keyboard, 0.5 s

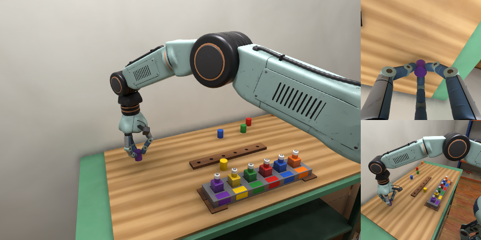R -178 427 688, -1 100 1, -99 -1 -14, 20, tips 0 -19 146, 15 9 146, -15 9 146. Base. Camera 1376, -3 42 91, 100 6 0

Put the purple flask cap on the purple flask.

> d82 r51 s45 q40 x15 thumb 0 5 -4 index -7 -4 -7 middle 7 -4 -6
